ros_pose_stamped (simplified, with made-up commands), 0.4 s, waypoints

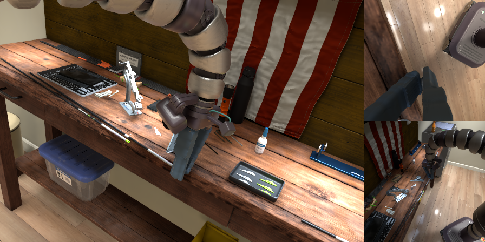R 309 -540 901, -10 13 -99, -61 77 16, 5. Camera -229 -348 1377, 83 -27 -50, -22 -96 16
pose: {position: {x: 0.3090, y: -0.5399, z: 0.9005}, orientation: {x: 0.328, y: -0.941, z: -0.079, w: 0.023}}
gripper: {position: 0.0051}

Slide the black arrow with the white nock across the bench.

pose: {position: {x: 0.2798, y: -0.5624, z: 0.8976}, orientation: {x: 0.325, y: -0.935, z: -0.133, w: 0.045}}
gripper: {position: 0.0030}
